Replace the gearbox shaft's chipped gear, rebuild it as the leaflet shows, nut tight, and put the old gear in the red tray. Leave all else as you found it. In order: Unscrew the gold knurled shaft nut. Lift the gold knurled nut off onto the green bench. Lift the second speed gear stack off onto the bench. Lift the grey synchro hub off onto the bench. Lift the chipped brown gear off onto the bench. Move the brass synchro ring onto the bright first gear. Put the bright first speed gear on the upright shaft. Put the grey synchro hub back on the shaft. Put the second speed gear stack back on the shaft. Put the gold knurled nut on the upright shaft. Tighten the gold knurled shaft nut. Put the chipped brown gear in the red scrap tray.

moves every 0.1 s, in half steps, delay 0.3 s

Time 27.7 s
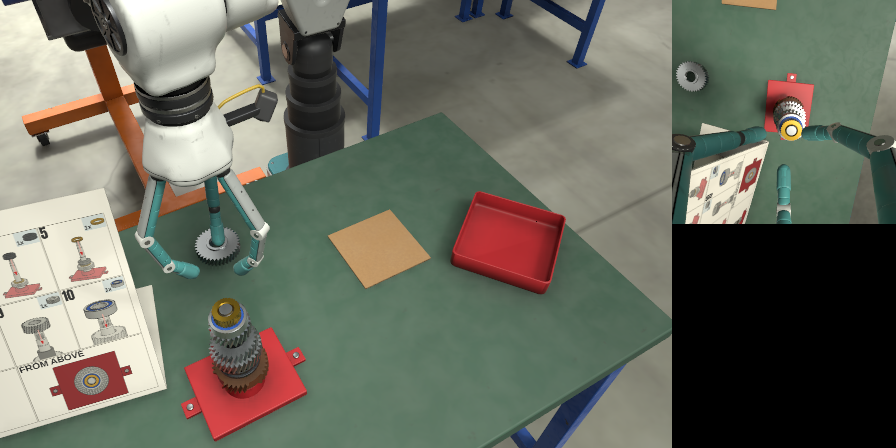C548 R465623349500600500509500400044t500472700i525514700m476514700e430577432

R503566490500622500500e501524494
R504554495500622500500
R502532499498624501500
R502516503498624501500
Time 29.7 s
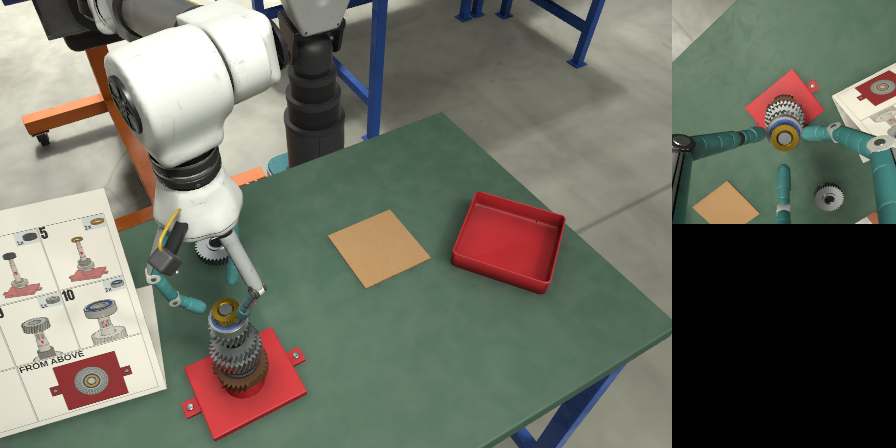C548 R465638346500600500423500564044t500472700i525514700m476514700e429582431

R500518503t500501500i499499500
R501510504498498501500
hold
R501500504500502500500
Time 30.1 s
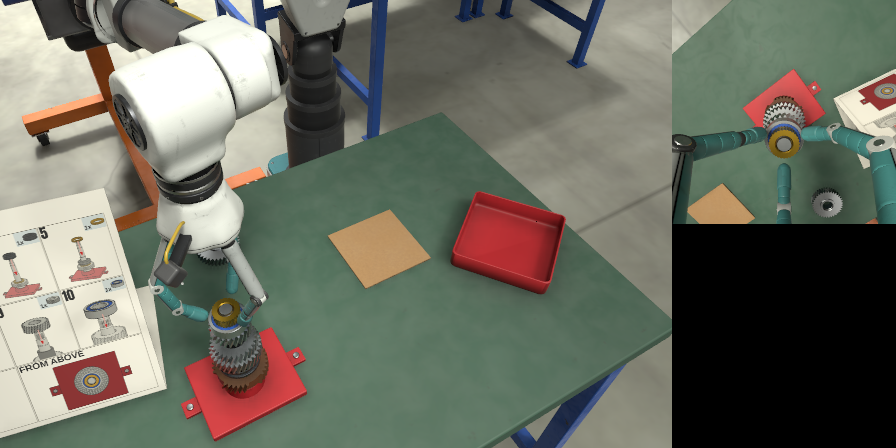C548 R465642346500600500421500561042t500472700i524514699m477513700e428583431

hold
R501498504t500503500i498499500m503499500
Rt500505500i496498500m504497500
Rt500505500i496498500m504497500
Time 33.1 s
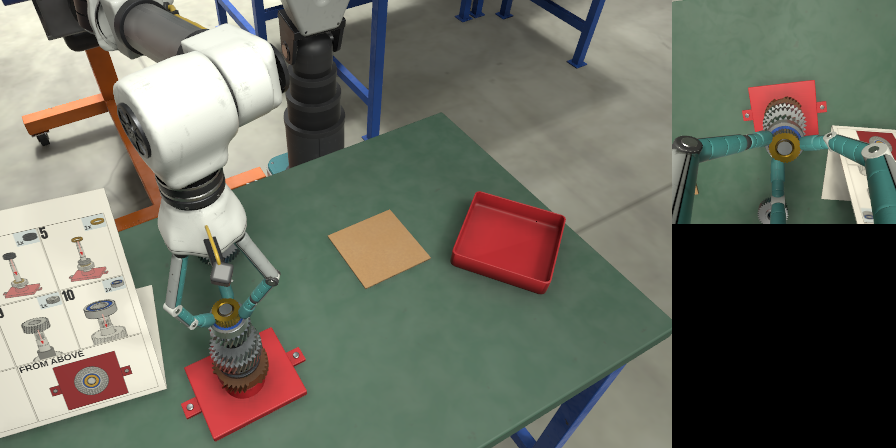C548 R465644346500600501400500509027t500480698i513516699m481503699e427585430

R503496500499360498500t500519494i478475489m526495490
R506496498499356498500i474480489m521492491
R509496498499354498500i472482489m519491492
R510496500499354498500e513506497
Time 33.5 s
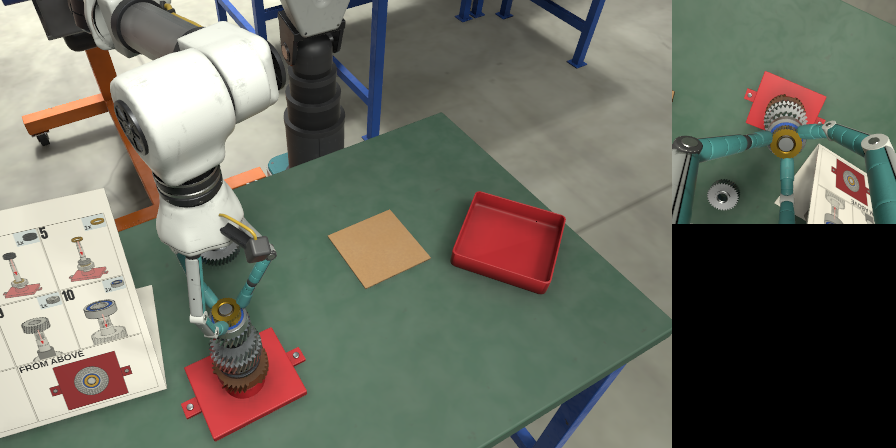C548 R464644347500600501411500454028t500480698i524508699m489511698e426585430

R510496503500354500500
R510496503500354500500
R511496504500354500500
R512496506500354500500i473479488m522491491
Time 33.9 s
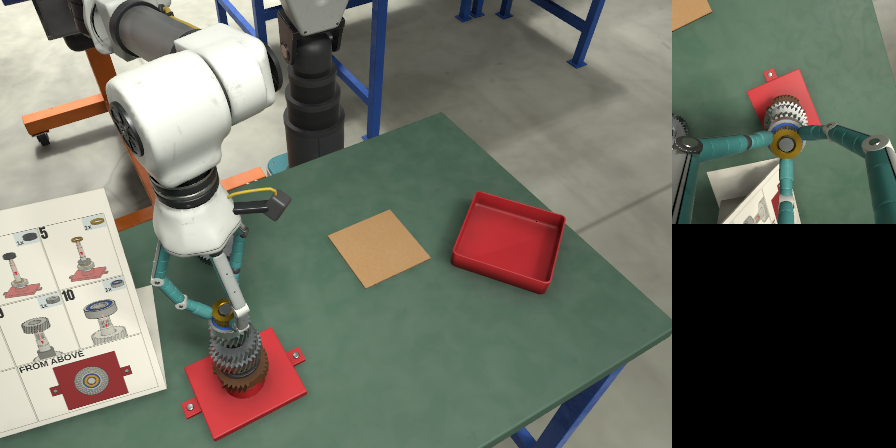C548 R463644346500600500469500405027t500481698i522510699m488510698e426586430

R512496509500354500500e509506498
R510496510500354500500e509506495
R510494510500354500500e509506498
R509496511500354500500e508506497
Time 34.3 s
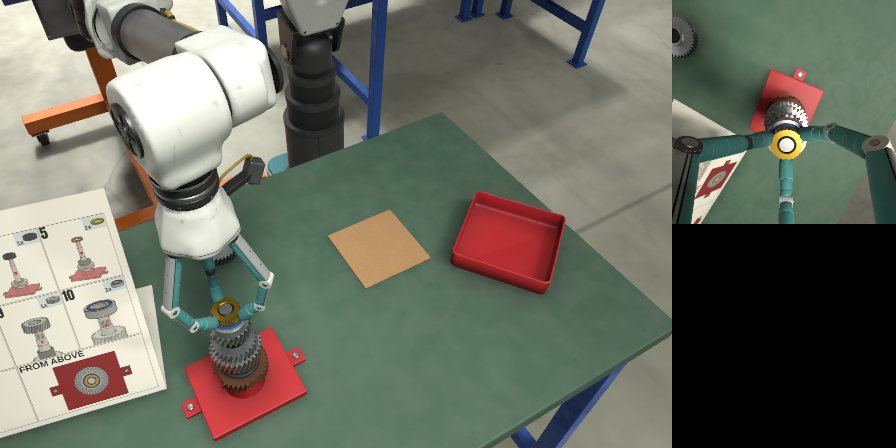C548 R464644345500600500545500411027t500481698i522511699m487510698e427587430

R507494512500354500500e508504497
R505496514500354500500
R505496514501354502500
R503496513501354502500
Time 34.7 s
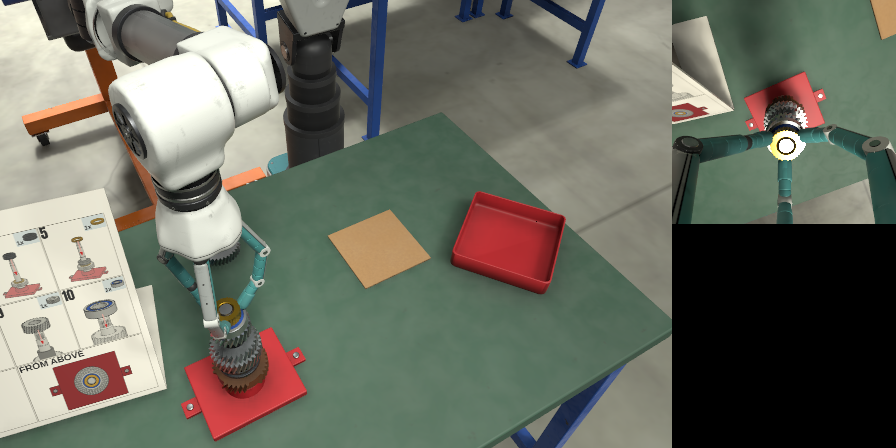C548 R464644345500600500595500469027t500481698i520512699m486509699e427587430

R503496513501354502500e510508497
R500496513500354500500e506508495
R499496511500354500500e506506498
R496496511500354500500t501519494m523494491e506508495
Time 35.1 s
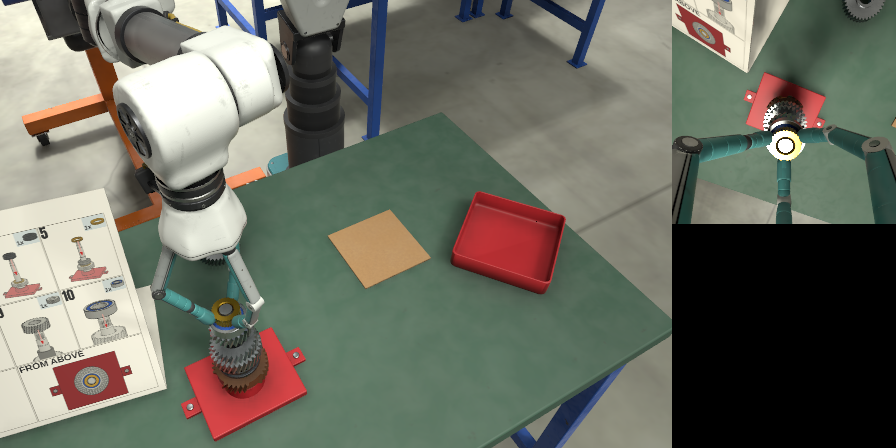C548 R465644345500600500589500545027t500480699i520511699m485508699e427588429

R496496511500354500500e506506498
R495496509500356500500e508506497
R493496508500362500500t501514496i480484492m517496494e511506494
R495496506500396500500t500505499i493495498m506498499
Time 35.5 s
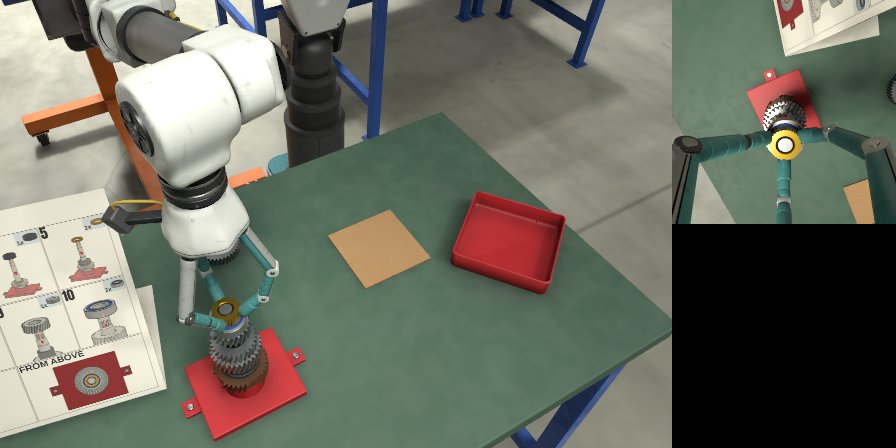C548 R466644346500600500531500595027t500480699i520511699m486508698e427588429

R494496505500434500500t500499500i500501500m499500500
R495496504498468501500t500499500i501500500m499501500
Rt500498500i502500500m499502500
Rt500498500i503500500
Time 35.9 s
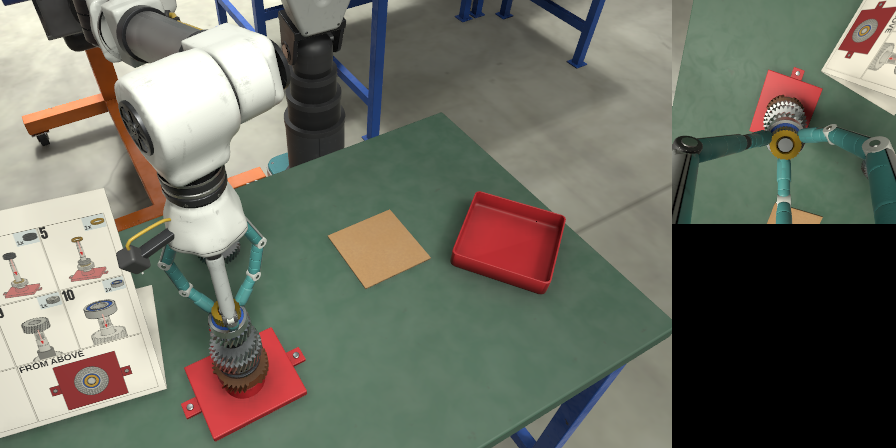C548 R466643346500600500464500593028t500479699i520512699m485508699e427589429

Rt500498500i503501500m500502500
Ri501500500m500501499
Ri499499500
R501496504500508500500m501501499
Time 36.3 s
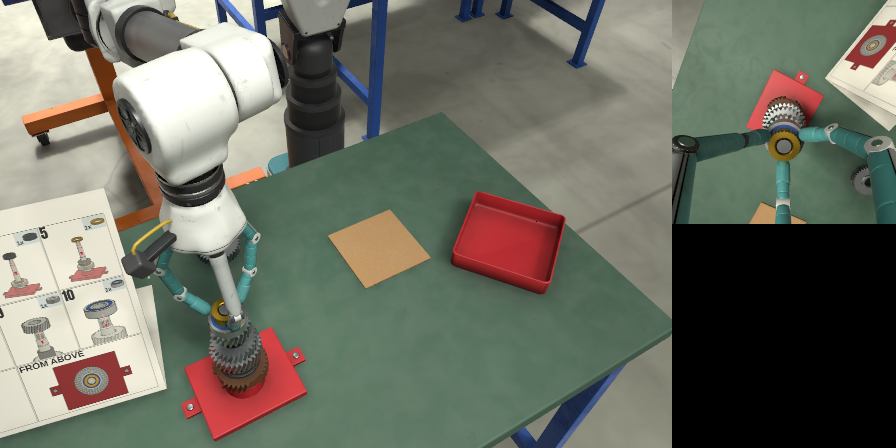C548 R465643346500600500455500590034t500476699i523513699m482510699e427589429

R501496504500546500500m501500500
R501496504500590500500
R501498504500626500500e512496499
R501498504500644500500
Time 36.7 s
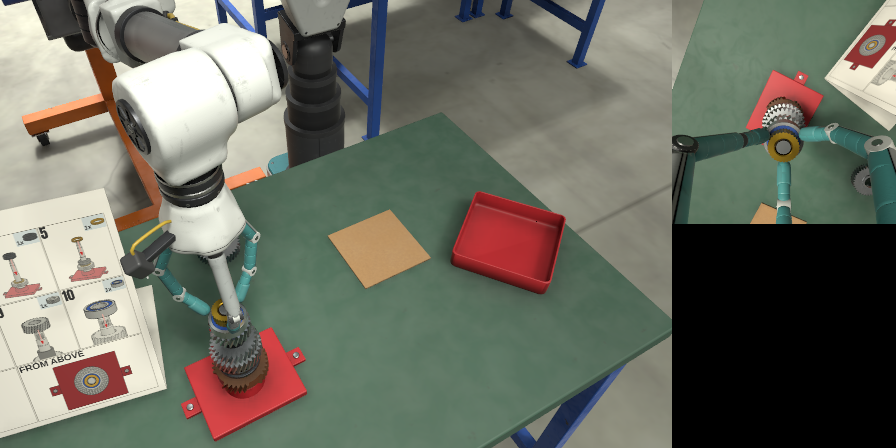C548 R465643346500600500457500590035t500476699i522512699m481511699e427589429

R501496504500650500500
R501496504500652500500
R501498504500654500500e512502496
R501498504500654500500
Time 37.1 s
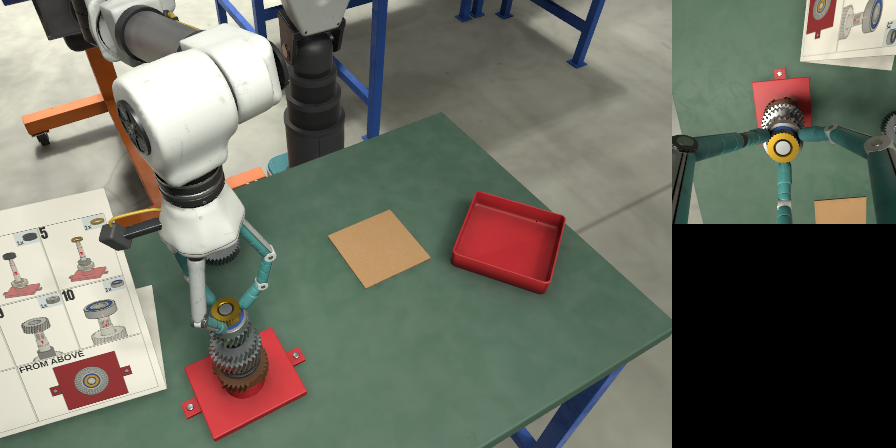C548 R465643346500600500521500598035t500476699i522512699m482512699e427589429

R501496504500654500500m501498500e510496500
R501496504500654500500m501498499
R501496504500654500500m501497499
R499498506500654500500e509498498
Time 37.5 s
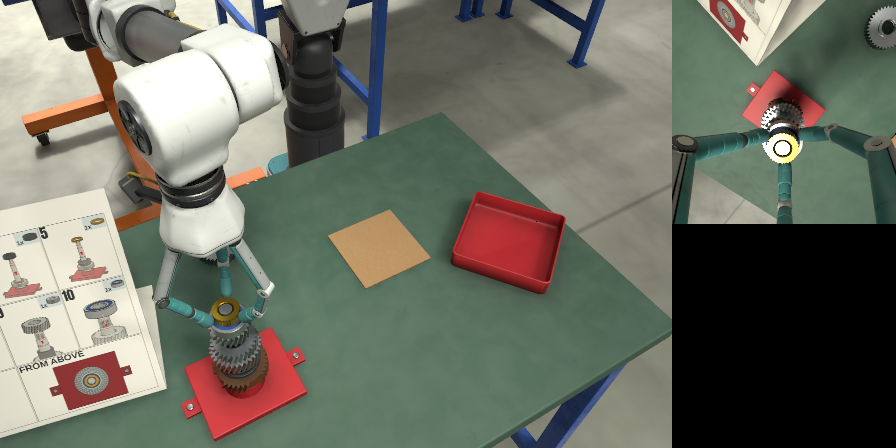C548 R465644346500600500586500551035t500476699i522512699m481512699e427589429

R499498506500654500500
R499496506500654500500
R499496506500654500500m502497499e510500497
R501498504500654500500m503496499
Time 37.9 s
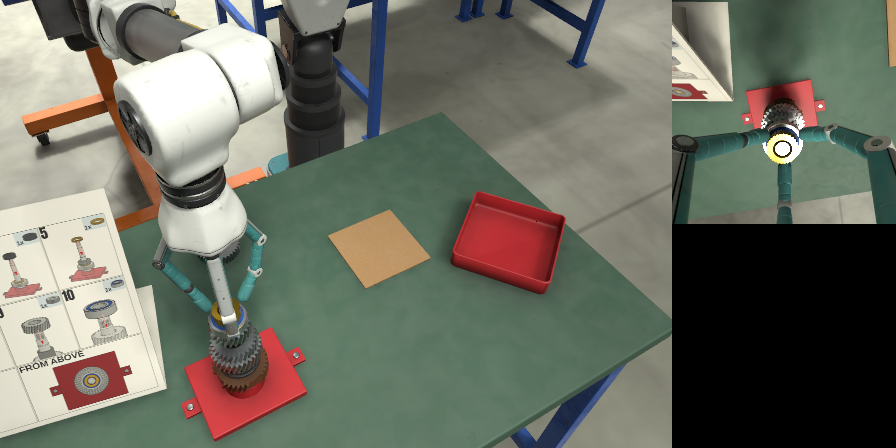C548 R465643346500600500596500471036t500476699i522512699m481512699e427588430

R501498504500654500500e512496499
R502496506500654500500
R502494506500654500500m503496499
R502496506500654500500m503497499e508496501
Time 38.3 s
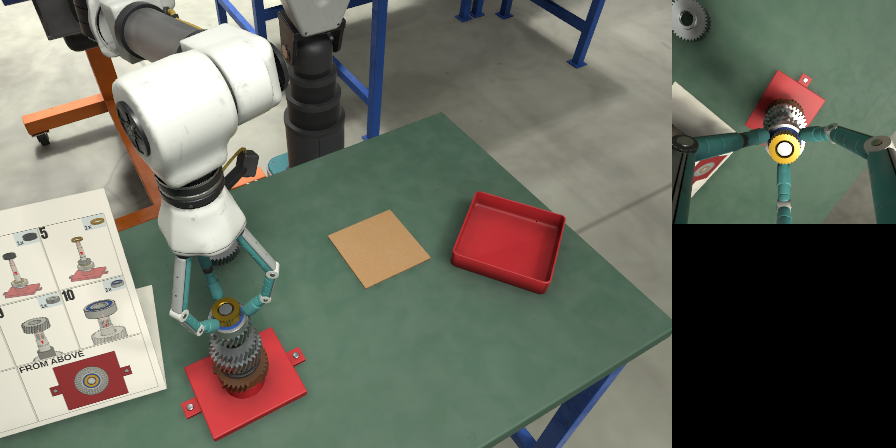C548 R465644346500600500543500410035t500476699i522512699m481511699e427587430

R502498506500654500500
R501496504498654501500m504497499
R502496506500654500500
R502496506500654500500m503497499e510498497
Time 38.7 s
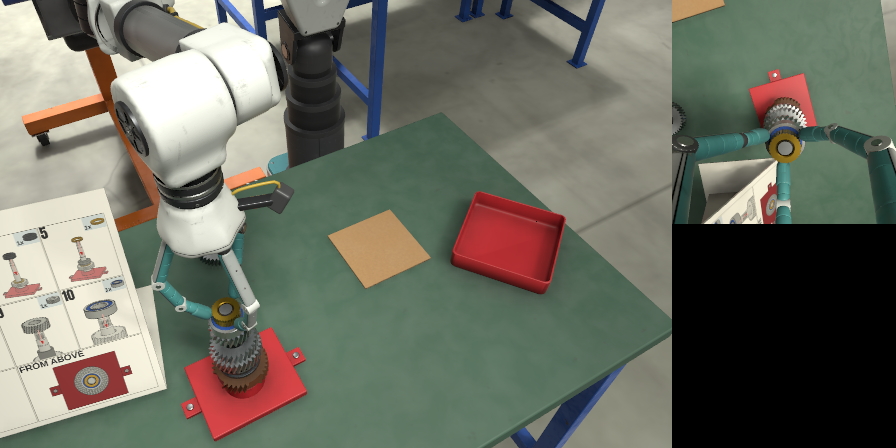C548 R465644346500600501462501408035t500476699i522512699m481510698e427586430

R502498503500656500500
R502498503498656501500
R502496503498654501500e508496501
R501496504498646501500t500502500i498499500m499500501
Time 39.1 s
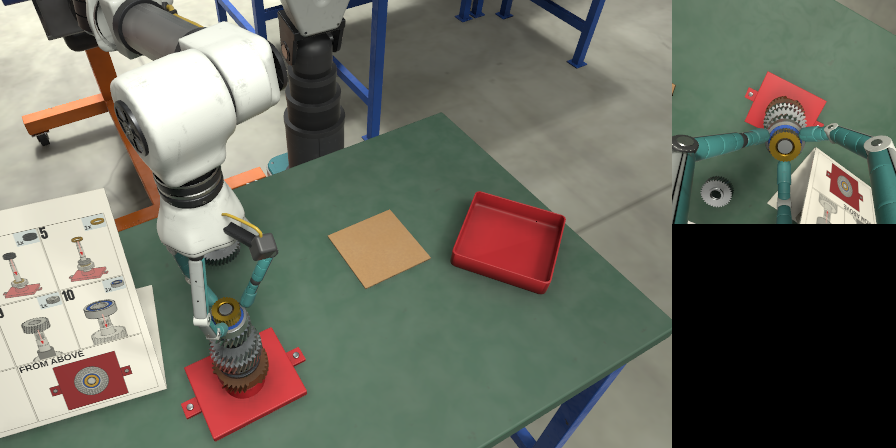C548 R465644346500600501406500466034t500476699i522512699m482510698e427586430

R501496504500612500500t500504500i496498500m498500501
R501498504500570500500i496498500m498501501
R501498504500534500500t500504500i496498500
Rt500506498i490496497m509495497
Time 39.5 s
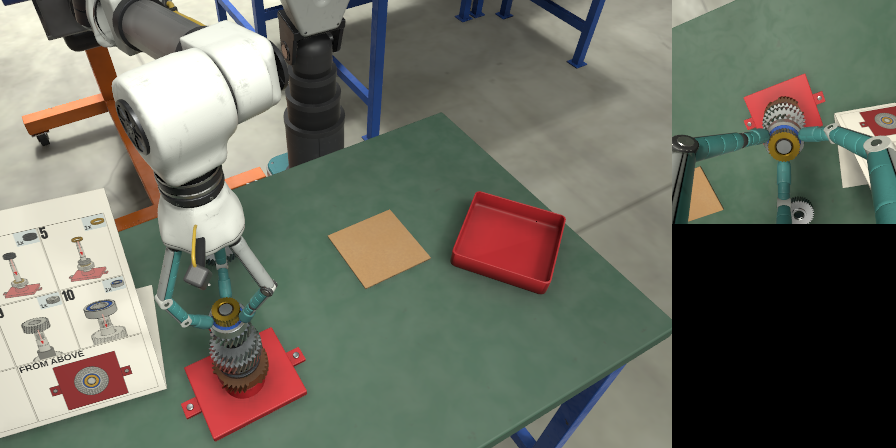C548 R465643346500600500411500545033t500477699i521512699m482510699e427584430

Rt500513495i480491493m519489493
Rt500521492i471486488m527485489
Rt500516495i477489492m520489493
R499496506t500516495i476488491m522489492
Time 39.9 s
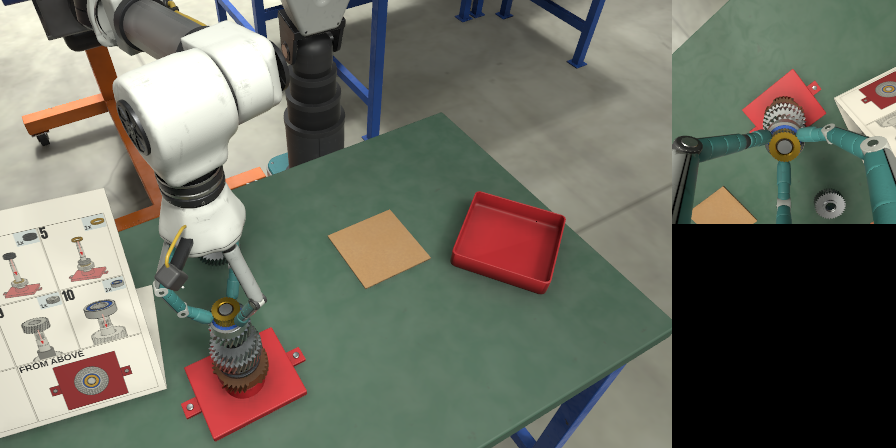C548 R465643346500600500422500563030t500479699i520510700m482510699e428584430

R499496506500494500500t500519493i471486488m526487489
R499496506500454500500t500522492i468484486m529485487
R499496506500410500500e507506500
R499496506500374500500m530487488
R499496506499356498500t500521493
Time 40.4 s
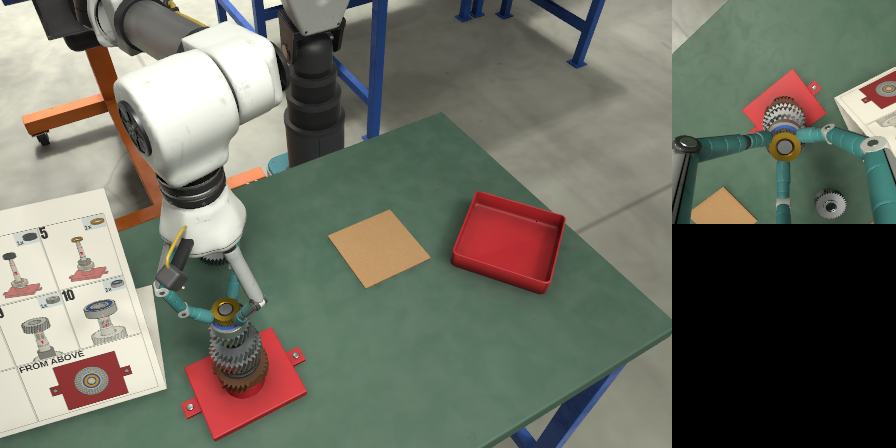C548 R465644346500600500422500563028t500480698i520510699m483509698e427584430

R499496506499348498500e506508495
R499496506499346498500t500518494i473484489m527490490
R501496504500346500500t500513496i479487492m522493493
R501496504500346500500t500515496i477486491m524493492e514510495
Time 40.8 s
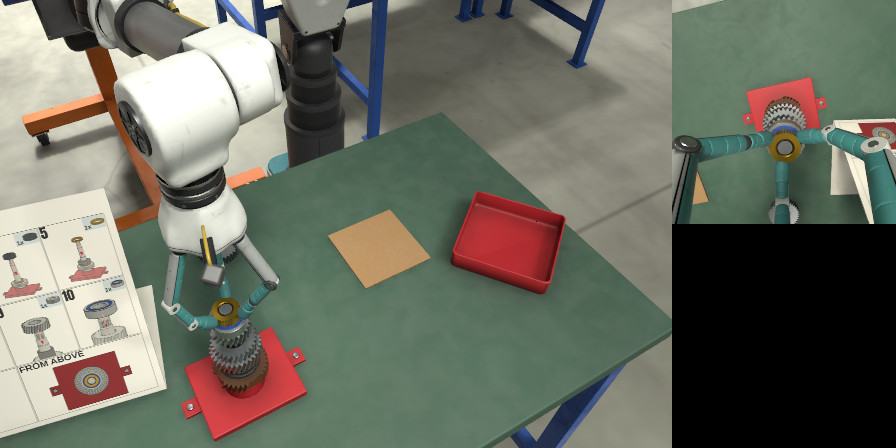C548 R465644346500600500401500513027t500481698i519511699m482508698e427585430

R501496504500346500500t500514496i478487491m522493492
R501496504500346500500
R502496503500346500500m523493492e512506499
R502496503500346500500
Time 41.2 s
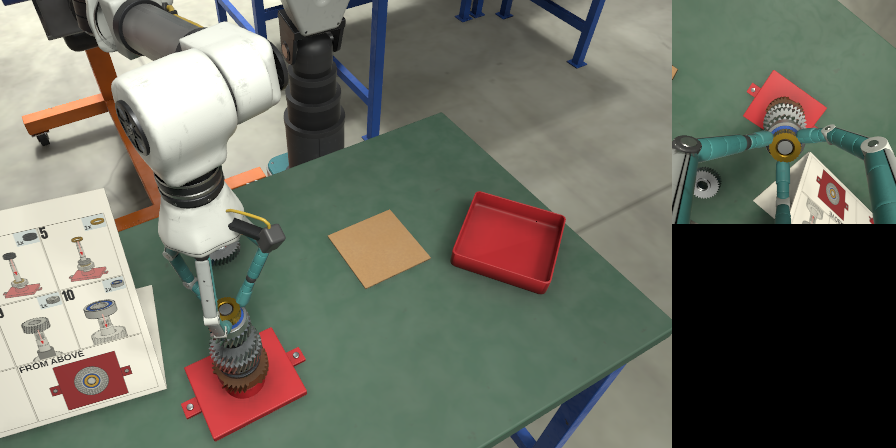C548 R465643346500600500424500435028t500481698i519510699m483509699e427586430

R504496505500344500500
R504496505500344500500t500515496i477486491m525492492e510508497
R504496505500344500500t500517495i474484489m528490490
R504496505500346500500t500519493i471483487m531489488
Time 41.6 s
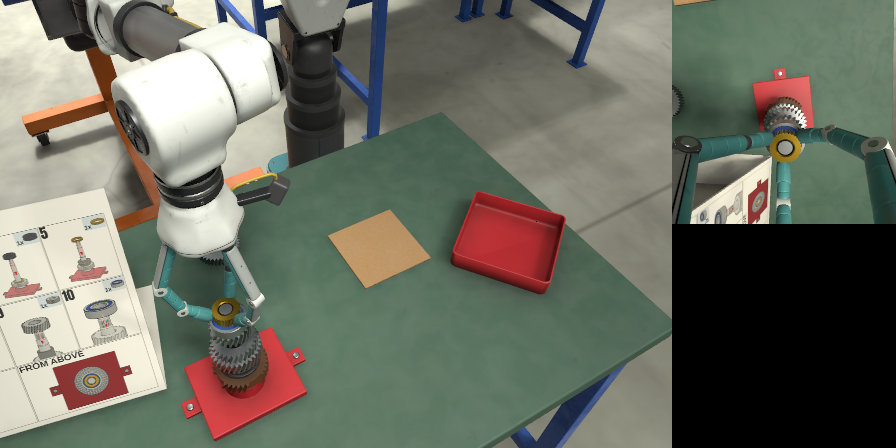C548 R464643346500600500496500400028t500481698i519510699m483509699e427586430

R505496506500346500500t500521493i469482487m533488487e509504498
R503496508500346500500
R503496508500346500500t500520493i470482486
R503496508500346500500
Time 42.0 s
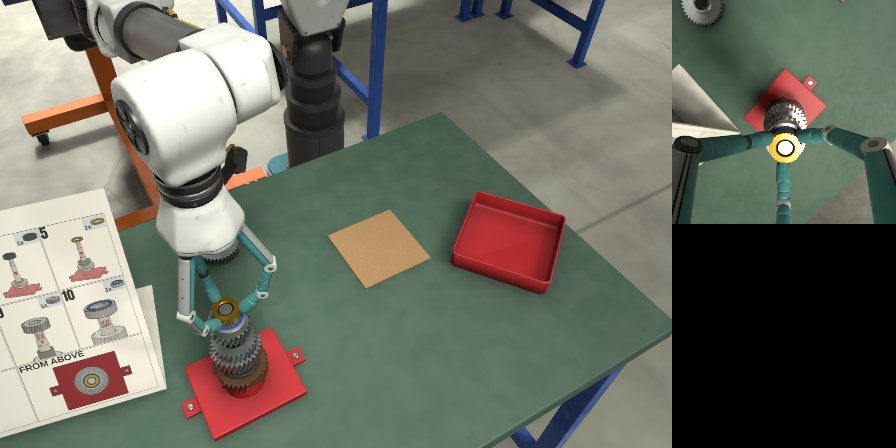C548 R464643346500600500572500430028t500481698i519510699m482509699e427587430

R503496508500346500500e511508494
R503496508500344500500e510504497
R503496508500344500500m534489486e512500499
R502496509501346502500
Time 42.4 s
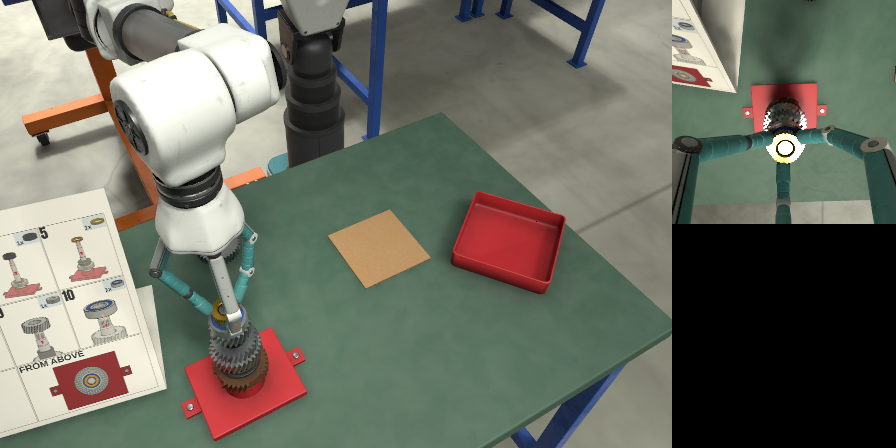C548 R464643346500600500600500506027t500481698i519510699m482509699e427588430

R502496509500346500500
R502496509500346500500
R500496510500346500500
R499496508498352501500t500516495i476487491m524491491e508506494
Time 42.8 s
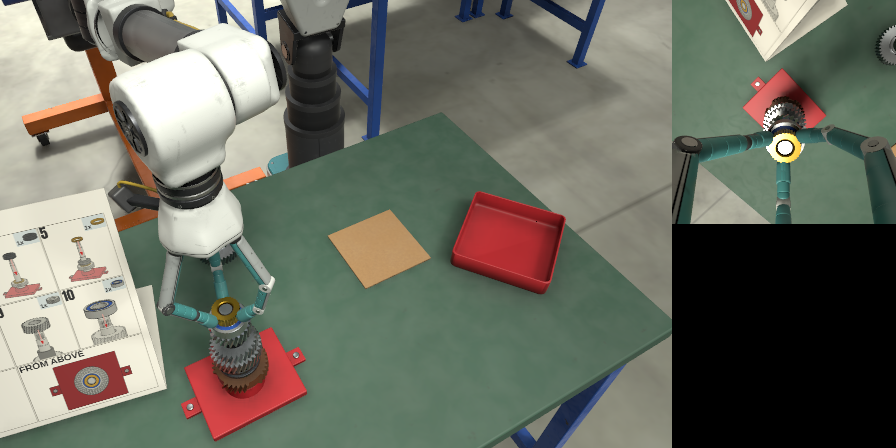C548 R465643345500600500562500578027t500481698i519510699m483509699e427588430

R499496508498388501500t500505499i492496498m508496498
R498496507498430501500t500499500i500501500m499500500
R499496506500466500500t500499500i501501500m499500500
Rt500499500i501501500m499502500
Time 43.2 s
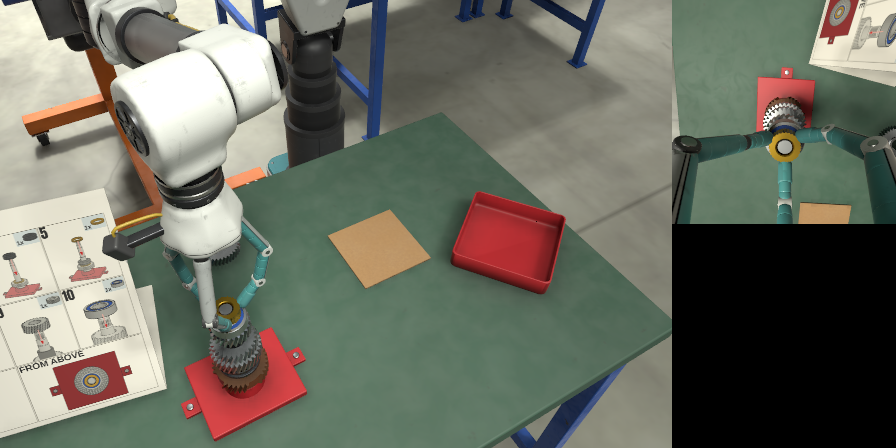C548 R465643346500600500485500599028t500480698i519509699m484511698e427589429

Rt500499500i502501500m499502500
Rt500499500i502501500m498502500
hold
Rm499500500
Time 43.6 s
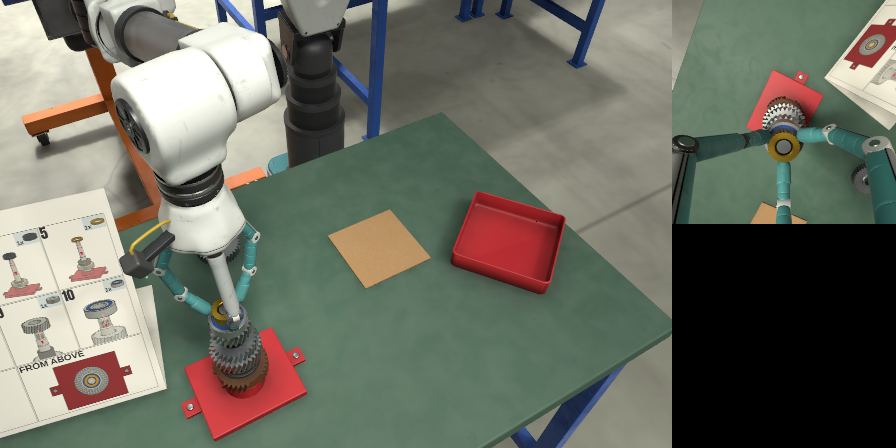C548 R465643346500600500456500590032t500477699i521511699m481511699e427589429

R501498504500508500500
R501498504500546500500t500499500m498501500
R501496504500590500500t500498500i501501500
R501496504500626500500t500497500m498501500e510500497
R501496504500644500500
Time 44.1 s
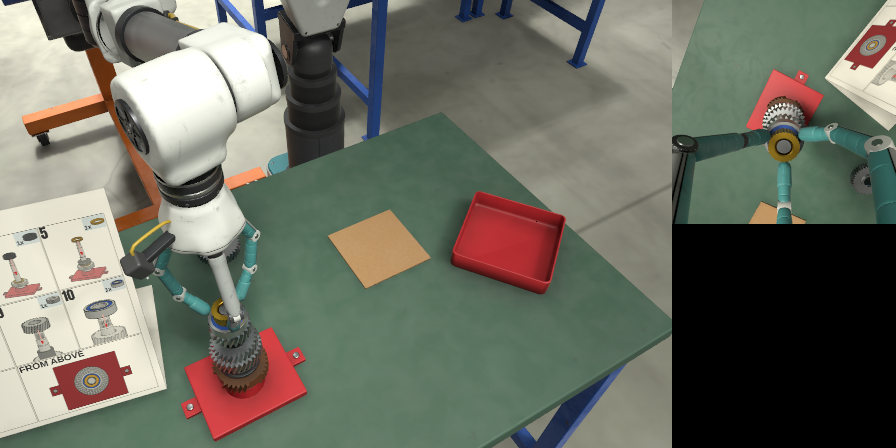C548 R465643346500600500456500590036t500476699i522512699m480512699e427589429

R501496504500650500500t500499501e508492501
R499498506500654500500m499500501
R499498506500654500500i500501500
R501498504500654500500m499500500
